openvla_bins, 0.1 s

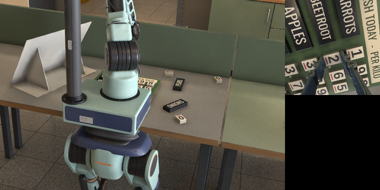R -70 -56 1916, -6 89 45, 25 -42 87, 43. Base. Camera 850, 6 -89 -45

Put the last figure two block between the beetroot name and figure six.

128 128 128 128 128 128 107 128 128 128
